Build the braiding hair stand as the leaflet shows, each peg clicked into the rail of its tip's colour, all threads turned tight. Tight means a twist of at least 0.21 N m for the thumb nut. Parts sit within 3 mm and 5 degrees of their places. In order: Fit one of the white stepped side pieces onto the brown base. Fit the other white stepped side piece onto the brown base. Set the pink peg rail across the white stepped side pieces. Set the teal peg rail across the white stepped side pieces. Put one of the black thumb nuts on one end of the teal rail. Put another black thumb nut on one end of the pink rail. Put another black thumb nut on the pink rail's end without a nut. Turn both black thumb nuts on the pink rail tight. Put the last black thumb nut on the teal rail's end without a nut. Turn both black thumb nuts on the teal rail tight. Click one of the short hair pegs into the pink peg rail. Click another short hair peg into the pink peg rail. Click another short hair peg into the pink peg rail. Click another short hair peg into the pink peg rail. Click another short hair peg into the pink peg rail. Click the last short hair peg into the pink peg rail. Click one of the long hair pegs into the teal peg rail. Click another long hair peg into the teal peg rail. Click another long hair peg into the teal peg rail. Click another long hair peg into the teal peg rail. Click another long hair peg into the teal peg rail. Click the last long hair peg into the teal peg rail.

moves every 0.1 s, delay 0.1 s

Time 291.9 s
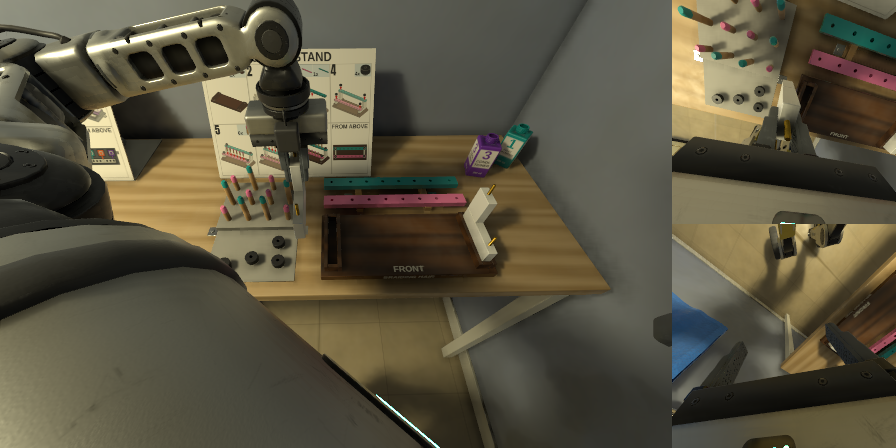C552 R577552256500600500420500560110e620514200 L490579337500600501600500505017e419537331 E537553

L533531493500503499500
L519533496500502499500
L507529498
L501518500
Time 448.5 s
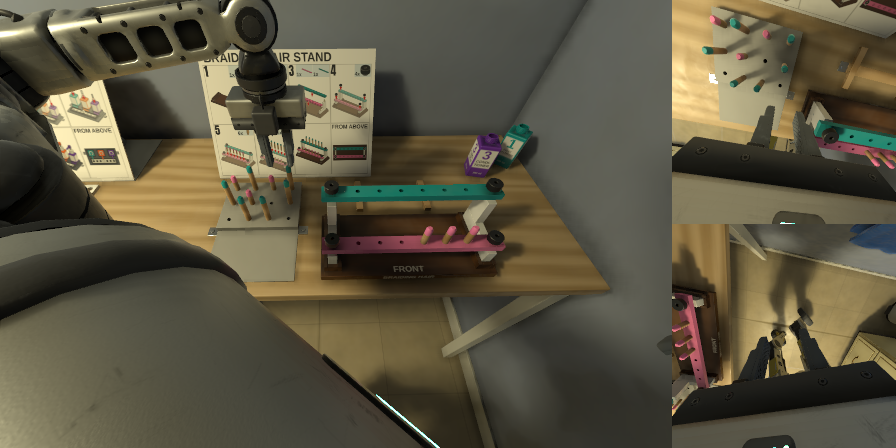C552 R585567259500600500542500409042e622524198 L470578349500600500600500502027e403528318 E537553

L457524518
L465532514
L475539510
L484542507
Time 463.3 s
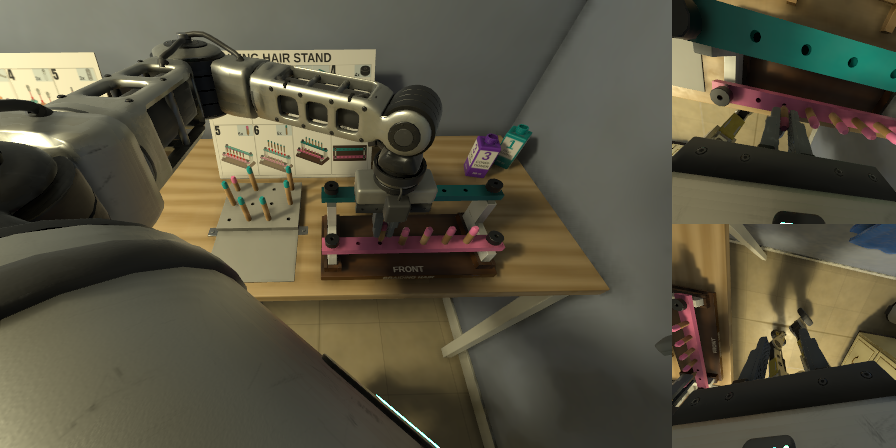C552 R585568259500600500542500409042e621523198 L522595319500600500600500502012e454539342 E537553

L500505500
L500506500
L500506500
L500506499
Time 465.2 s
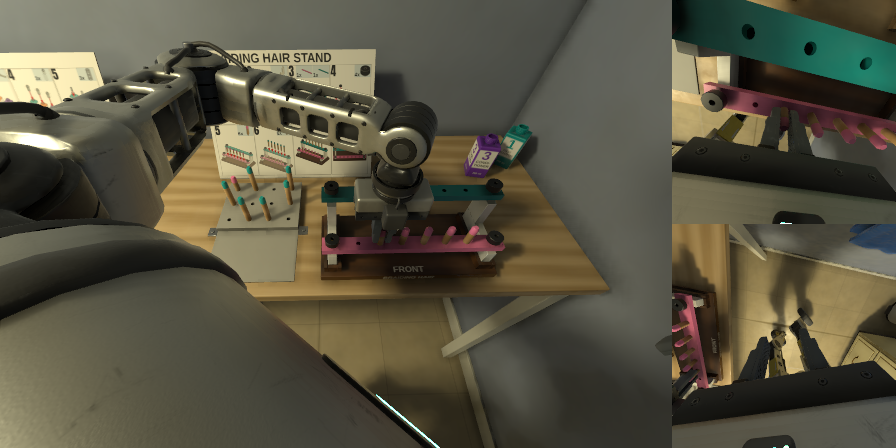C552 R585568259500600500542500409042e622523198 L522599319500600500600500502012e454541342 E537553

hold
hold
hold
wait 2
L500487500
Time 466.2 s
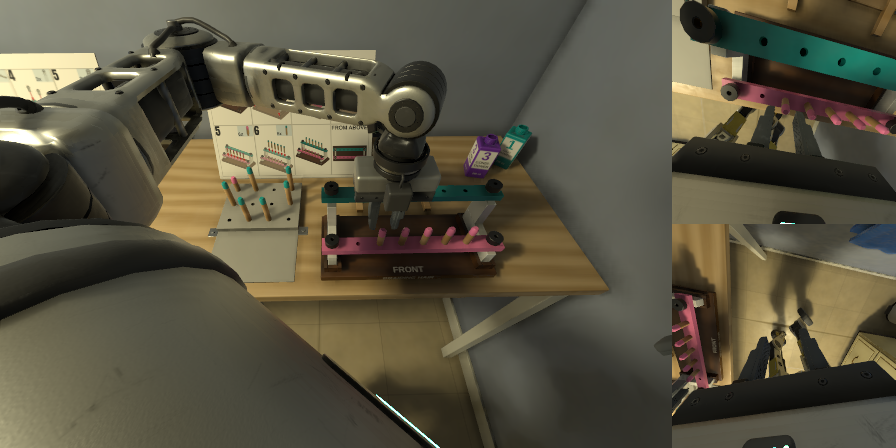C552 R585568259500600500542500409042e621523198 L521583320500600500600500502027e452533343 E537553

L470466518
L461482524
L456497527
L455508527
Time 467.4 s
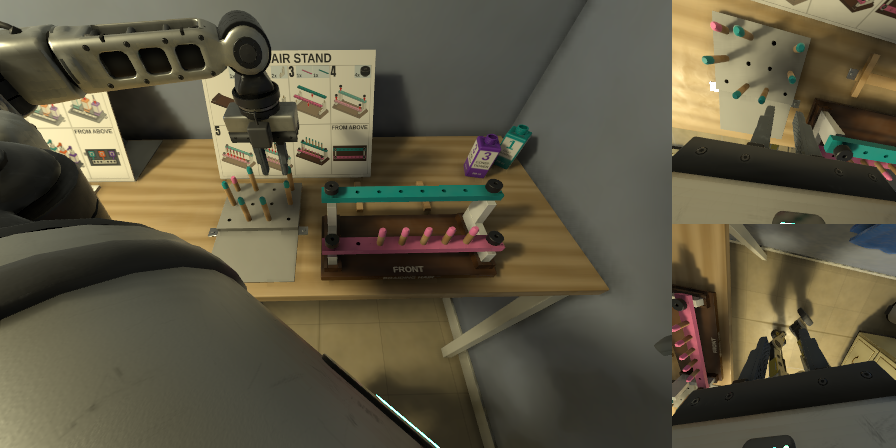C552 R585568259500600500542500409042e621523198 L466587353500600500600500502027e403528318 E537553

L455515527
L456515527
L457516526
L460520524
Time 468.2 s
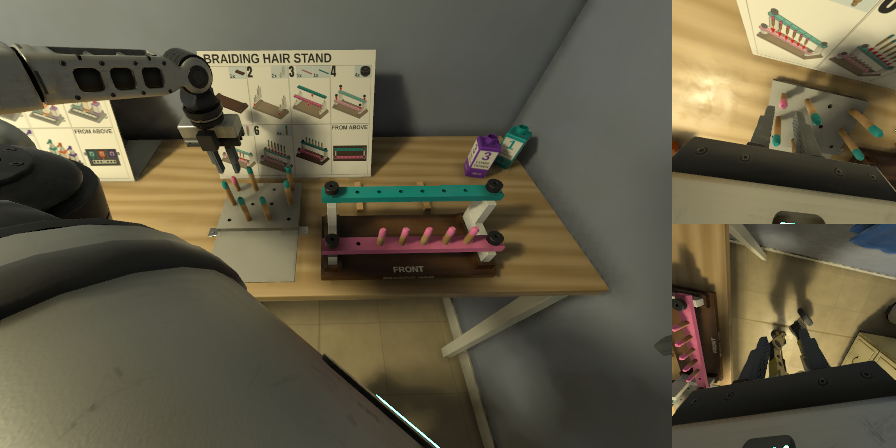C552 R585568259500600500542500409042e621523198 L437605370500600500600500501027e399527313 E537553

L500505500
hold
hold
hold
L501509500
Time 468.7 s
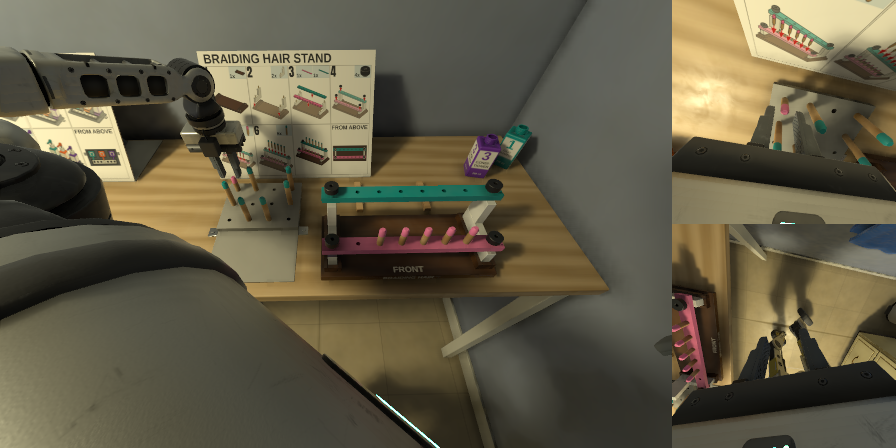C552 R585568259500600500542500409042e621523198 L437606370500600500600500501027e399528313 E537553

L502519500
L501522500
L500519500
L500511500
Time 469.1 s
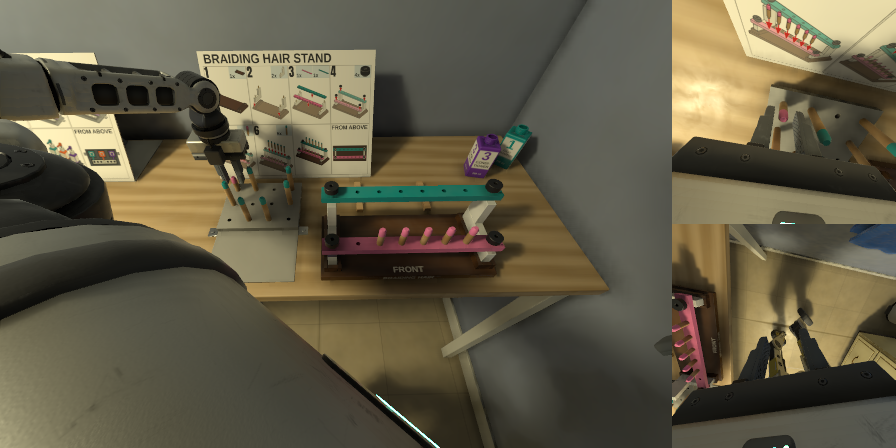C552 R585568259500600500542500409042e621523198 L437613370500600500600500502027e401529316 E537553

L500504500500499500473
hold
L500500500500500500500
hold
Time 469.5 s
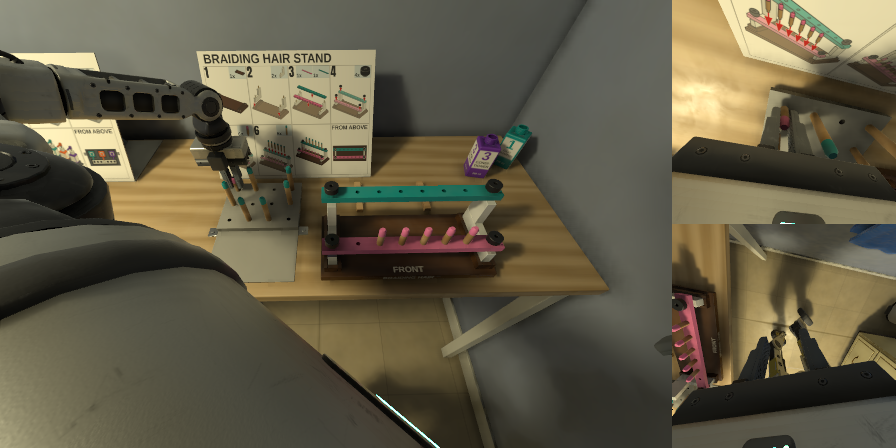C552 R585568259500600500542500409042e621523198 L438615370500600500600500502012e401529316 E537553

hold
hold
L501486499
L503471498
L511460493
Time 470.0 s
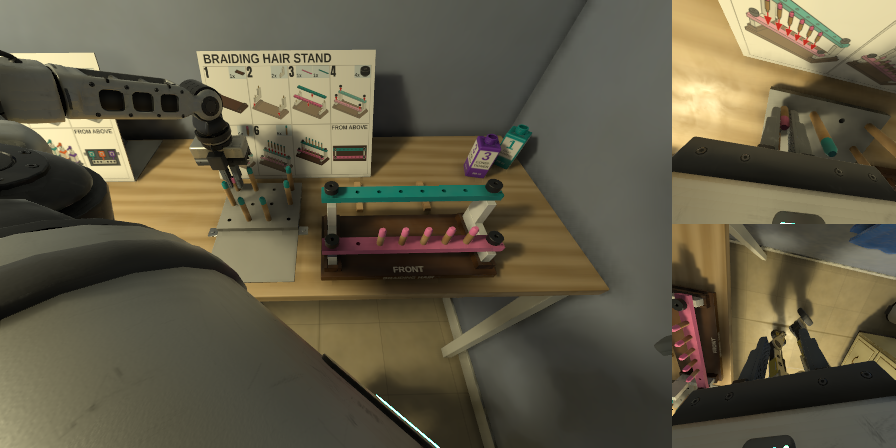C552 R585568259500600500542500409042e622523198 L438611370500600500600500502012e400528314 E537553

L520458486
L531465479
L539474473
L543481470
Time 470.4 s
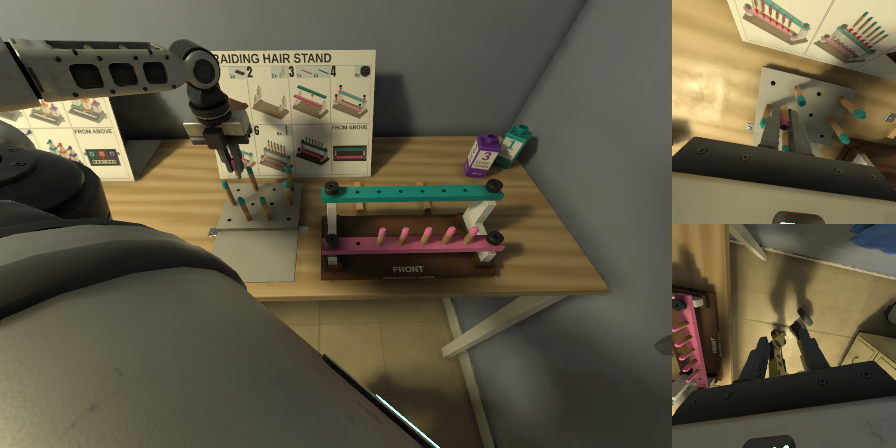C552 R585568259500600500542500409042e622523198 L448595363500600501600500502012e398526313 E537553

L544483470
L545484470
L544484470
L544484470
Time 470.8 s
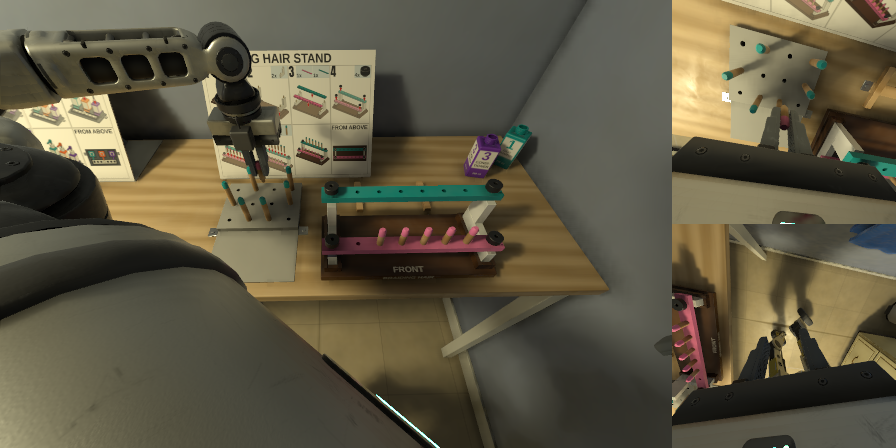C552 R585568259500600500542500409042e622523198 L467588350500600500600500502012e404529319 E537553

L544484470
L544484469e531505527
L544484469
L545484470
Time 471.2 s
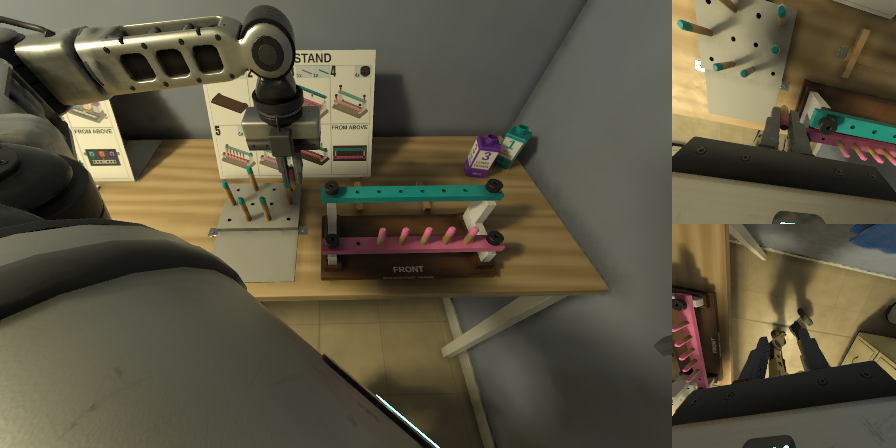C552 R585568259500600500542500409042e622523198 L486580337500600500600500502012e417531330 E537553

L545488470
L543498470
L540511472
L530526479
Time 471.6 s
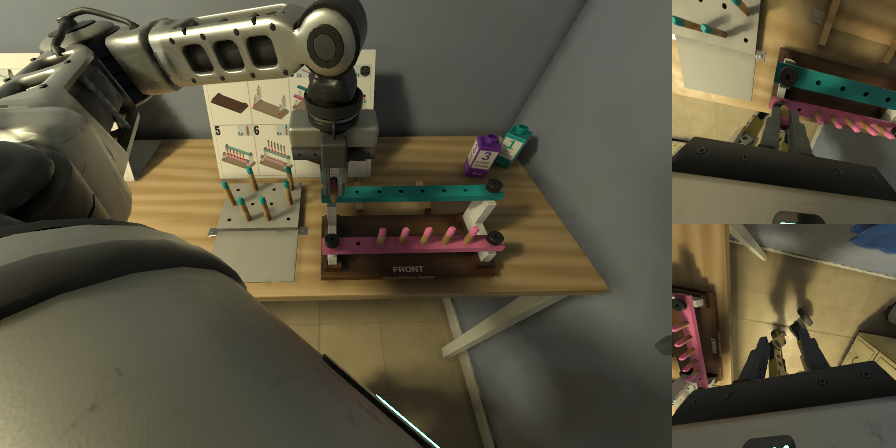C552 R585568259500600500542500409042e621523198 L505577324500600500600500502012e438535340 E537553

L519536487
L509536494
L503529497
L501518499
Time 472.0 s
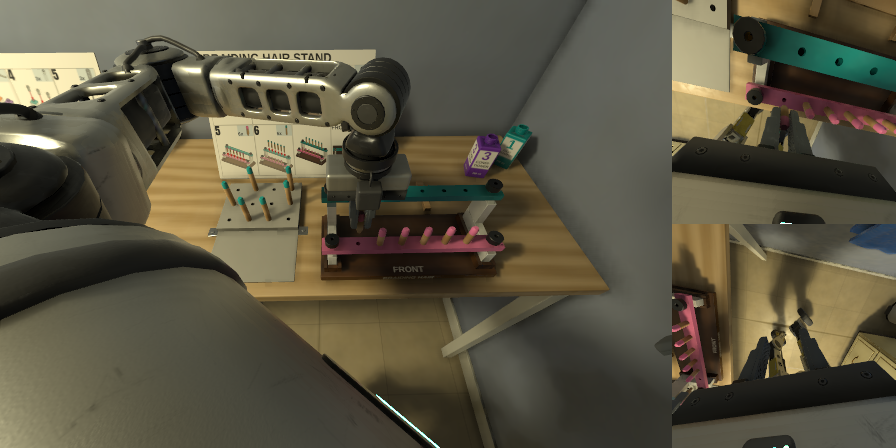C552 R585568259500600500542500409042e621523198 L512591319500600500600500502012e443542340 E537553

L500508500
L500503501
hold
hold
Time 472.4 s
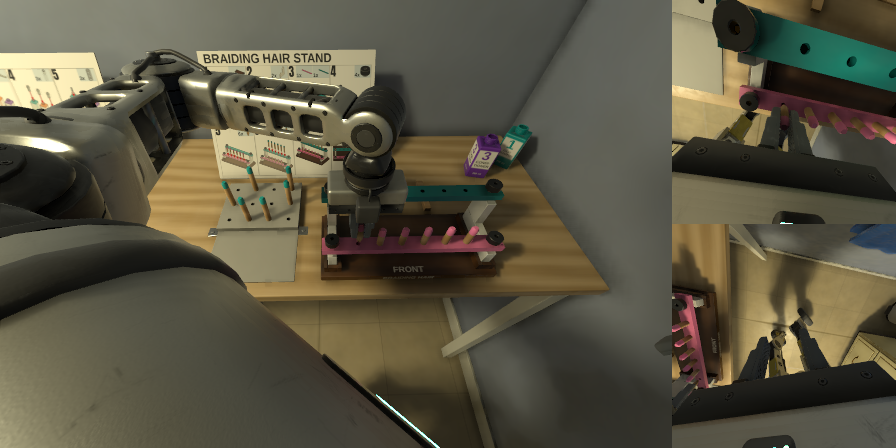C552 R585568259500600500542500409042e621523198 L512595319500600500600500502012e443543340 E537553

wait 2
L500501499
L499502499
L499504499e499498500
L499505499
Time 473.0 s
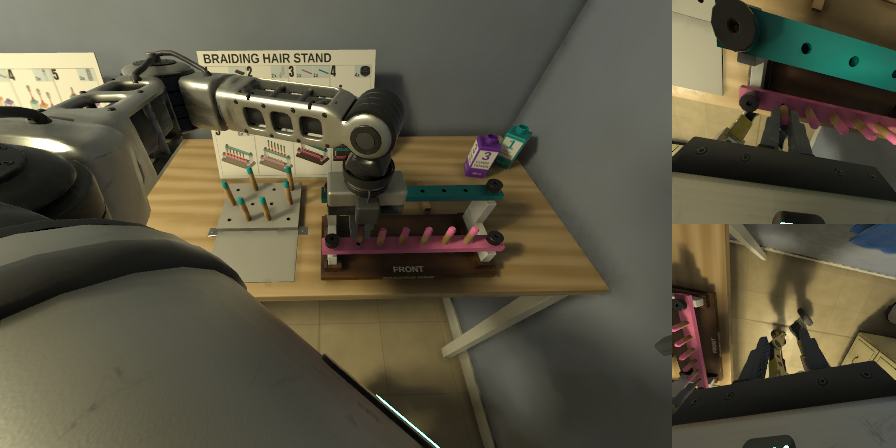C552 R585568259500600500542500409042e621523198 L512596318500600500600500502012e443543340 E537553

L500506500
L500506500
L500506500
L500507500
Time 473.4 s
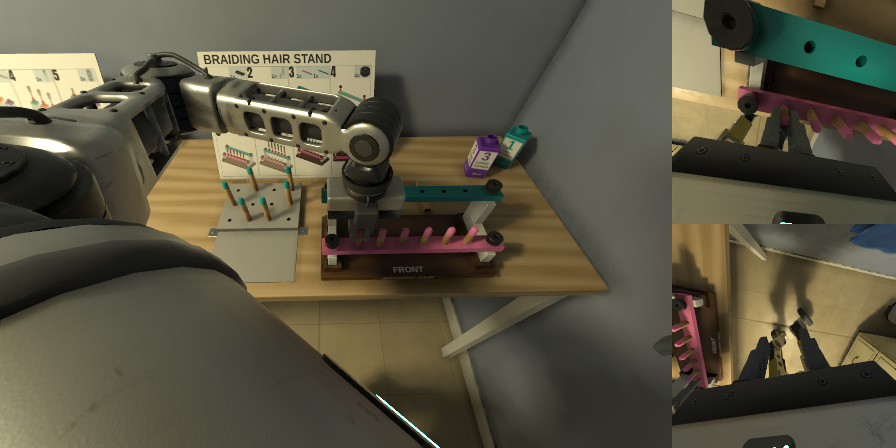C552 R585568259500600500542500409042e622523198 L512598318500600500600500502012e443544340 E537553

L500508500
L500510500
L500511500
L500509500
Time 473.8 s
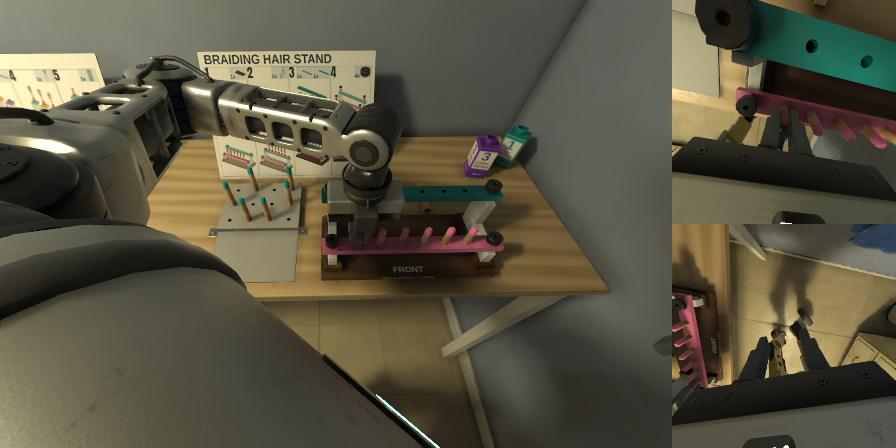C552 R585568259500600500542500409042e622523199 L512600319500600500600500502012e443545340 E537553

hold
L500507500
L500505500
L500502500
L500500500
hold
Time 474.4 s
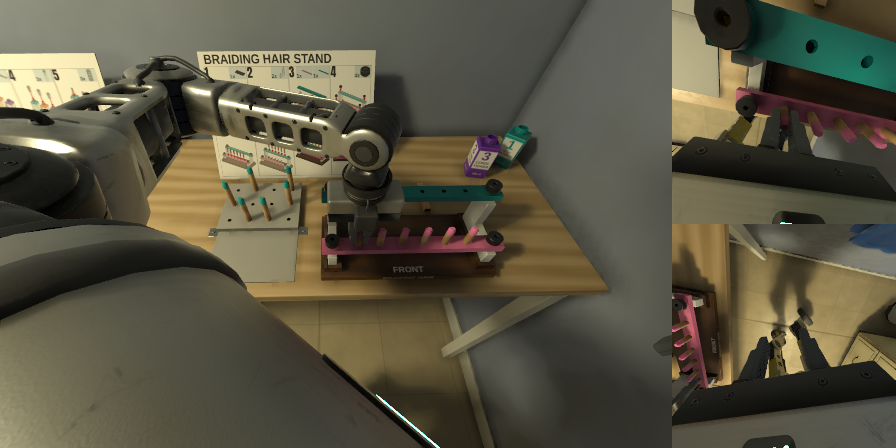C552 R585568259500600500542500409042e621523198 L512600318500600500600500502012e443544339 E537553

hold
L500500500500500500515
hold
hold
hold
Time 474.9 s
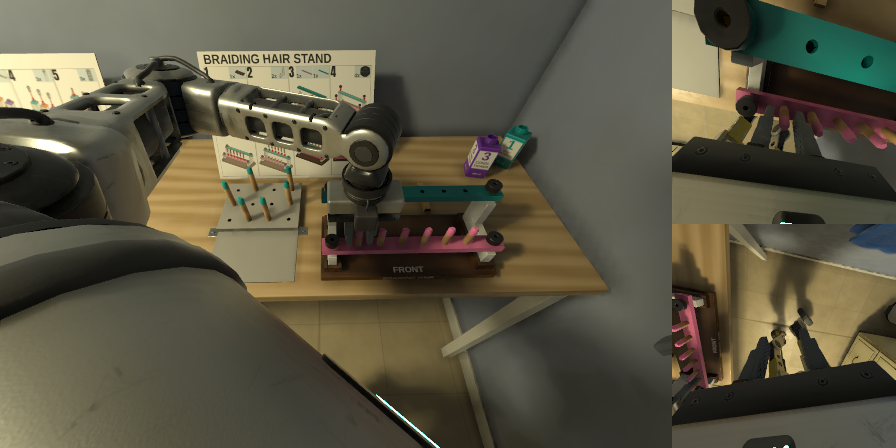C552 R585568259500600500542500409042e621523198 L512600318500600500600500502027e443544339 E537553

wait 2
L500486500
L499471501
L492461504
L483459509
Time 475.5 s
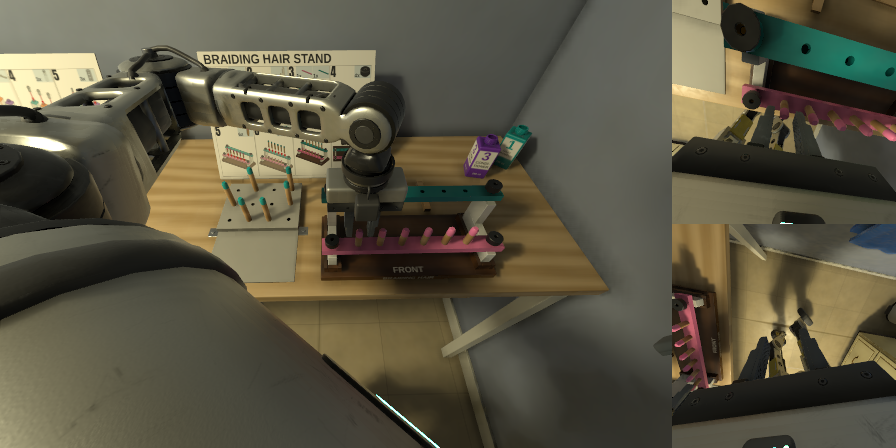C552 R585568259500600500542500409042e621523198 L510587320500600500600500502027e442540340 E537553

L470469516
L459484523
L452495526
L451501526
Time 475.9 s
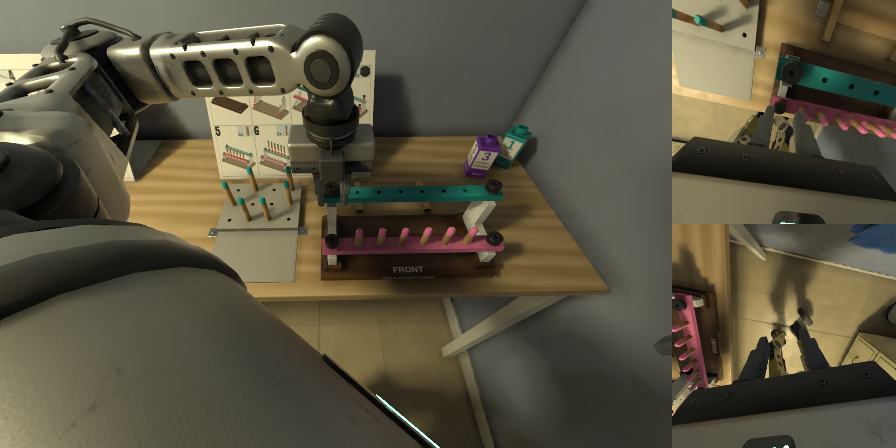C552 R585568259500600500542500409042e622523198 L495580328500600500600500502027e423534334 E537553

L451503526
L452504526
L452507526
L454513524
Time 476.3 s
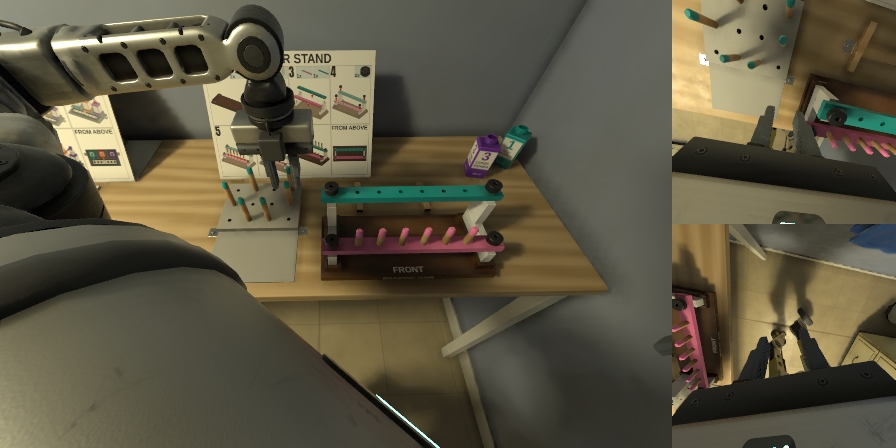C552 R585568259500600500542500409042e622523198 L474582339500600500600500502027e404529319 E537553

L463524520
L474533514
L485533508
L494527503
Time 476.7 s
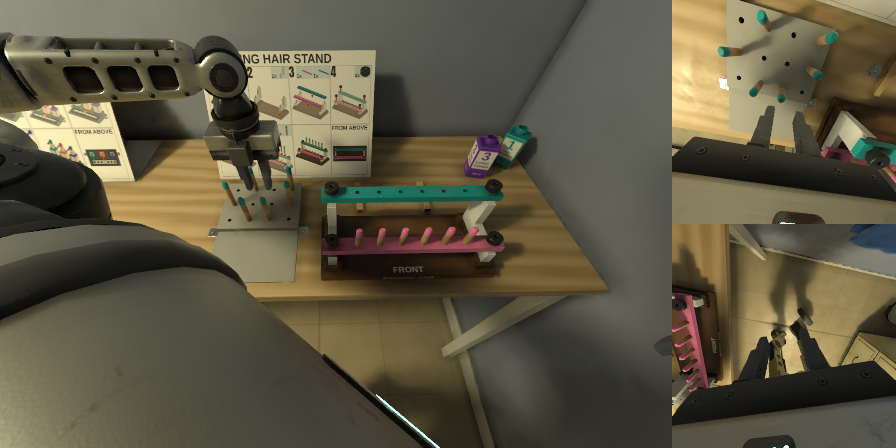C552 R585568259500600500542500409042e622523198 L462594345500600500600500502027e398526313 E537553

L498515501
L500505500
hold
hold
hold
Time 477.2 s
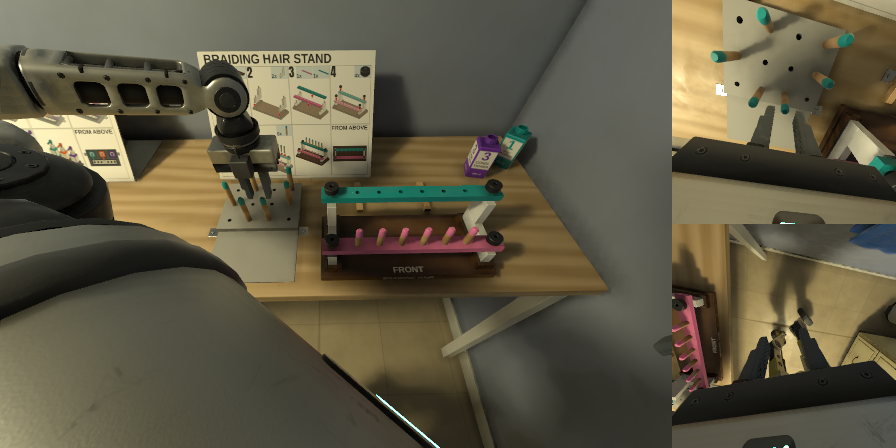C552 R585568259500600500542500409042e621523198 L461598346500600500600500502027e399527313 E537553

L501512500
L502525501
L501529501
L500525500
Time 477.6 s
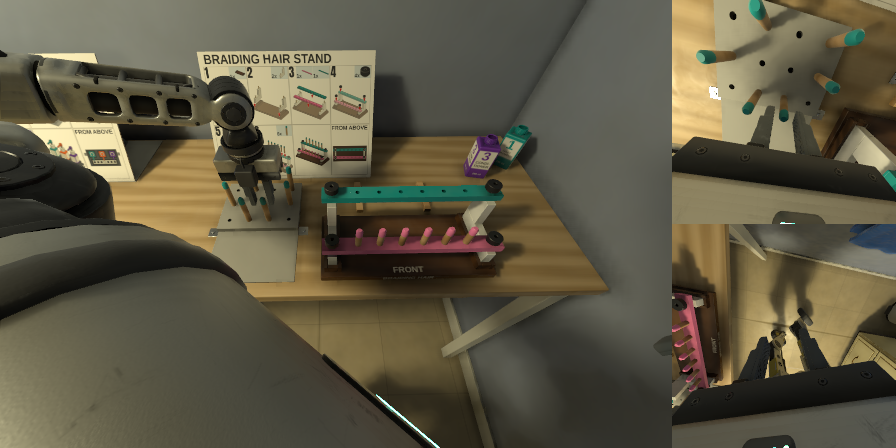C552 R585568259500600500542500409042e621523198 L461607346500600500600500502027e400528315 E537553

L500514499
L500505500500500500473
hold
hold
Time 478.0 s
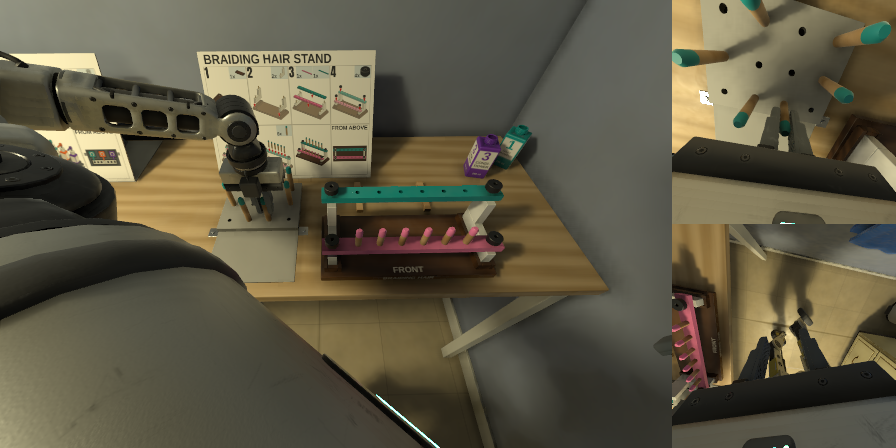C552 R585568259500600500542500409042e621523198 L461610346500600500600500502012e401529316 E537553

hold
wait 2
L500485500
L501470500
L505456500
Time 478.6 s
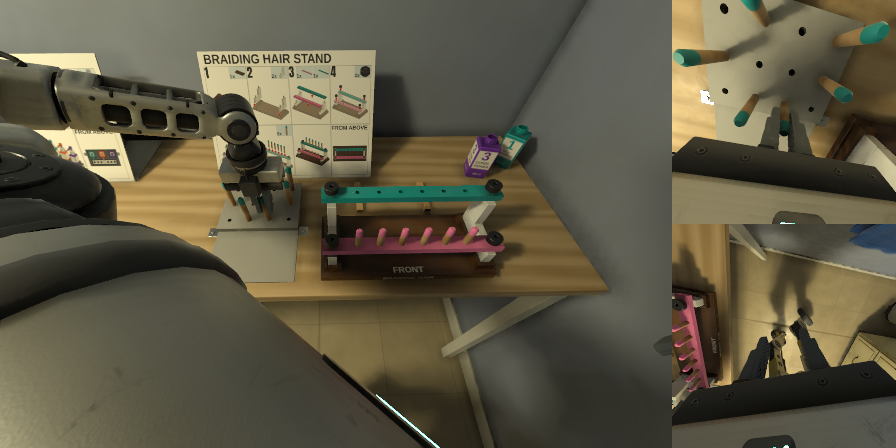C552 R585568259500600500542500409042e621523198 L461606346500600500600500502012e400528315 E537553

L509449499
L516447499
L524450498
L534457498
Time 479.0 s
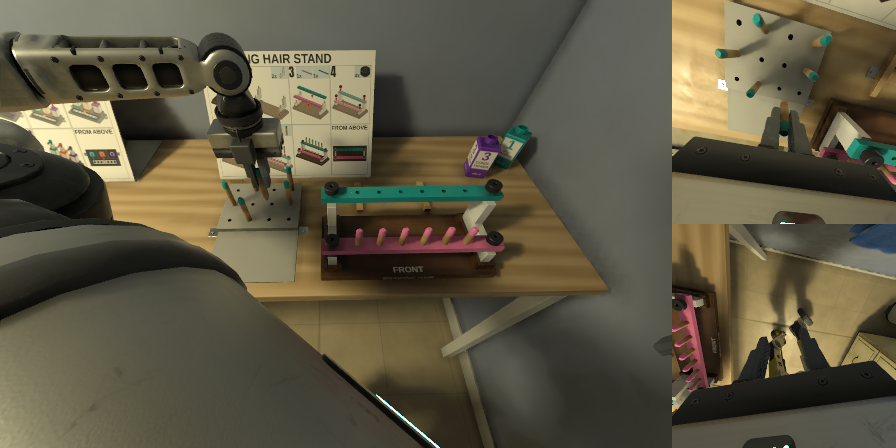C552 R585568259500600500542500409042e622523198 L468582345500600500600500502012e402528317 E537553

Re499500500 L543464498e534507534
L550473498e542505537
L553481497e548503535
L555490496e551503531
